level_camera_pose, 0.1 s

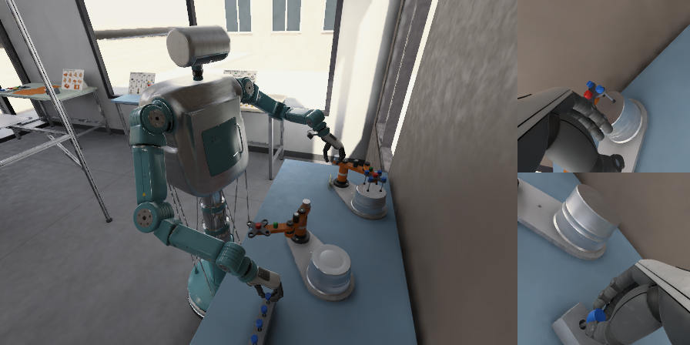R 11 771 484, 0 100 0, 100 0 -6, 14, tips 15 31 124, 21 61 125, 4 58 126. L 339 599 1058, 0 100 0, -93 0 37, 31, tips 15 -24 124, 22 -70 126, 4 -70 125. Base. Camera 852, -1 53 85, 100 3 0
R503693371500600500600500494014t500500500i500500500m500500500 L585650515500600500407500537031t500500500i500500500m500500500 B500500500

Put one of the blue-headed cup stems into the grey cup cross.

R503689371500600500600500494000t501512496i500496498m500497499
